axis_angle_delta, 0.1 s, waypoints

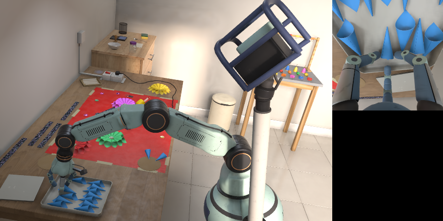R 656 112 774, 11 -2 -99, 61 79 6, 38, tips 0 -27 147, 23 13 147, -23 14 147. Base. Camera 218 1137 1722, 4 -89 -45, -99 -11 13

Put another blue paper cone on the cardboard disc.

position: -0.1 0.0 0.0; rotation: -0.01 0.04 1.00 0.9; gripper: 3.8; index: -0.1 0.1 -0.1; middle: 0.0 0.1 0.0
base: 0.0 0.0 0.0
